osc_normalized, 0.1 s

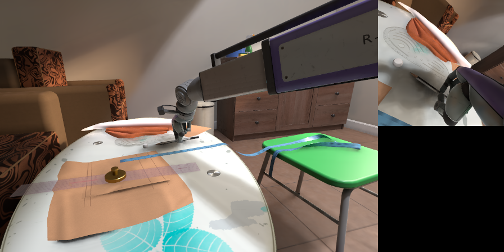R 322 -682 454, 0 0 -100, 2 -100 0, 0, tips 17 39 103, 20 54 103, 7 33 80, -8 30 72, -17 30 63. Camera 453 27 733, -23 -93 -29, -97 24 -2

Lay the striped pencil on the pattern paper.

[-0.001, -0.002, 0.055, 0.000, 0.000, 0.000, 1.00, 0.000, 0.000, 0.000, 0.000, 0.000, 0.000, 0.000, -0.003, -0.008, 0.000, -0.002, -0.007, 0.002, 0.003, -0.008]
